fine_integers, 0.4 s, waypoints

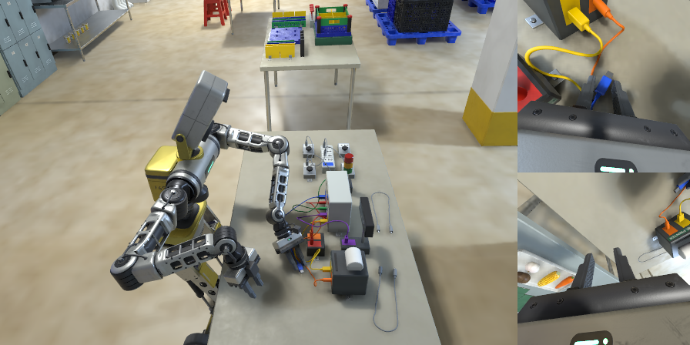R 373 -439 239, 33 0 -94, 29 95 10, 34. L 470 -154 18, 50 -51 -70, -71 -70 0, 29. Base. Camera 586 -1123 1208, -20 77 -60, 98 20 -7
37262,-43936,23859,4374,27729,703,3370,46961,-15442,1830,24402,-10213,10300,2877,0,0,0

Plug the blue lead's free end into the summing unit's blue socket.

37263,-43932,23853,4373,27729,706,3370,46975,-15469,1486,24374,-10168,10285,0,-6,2,4
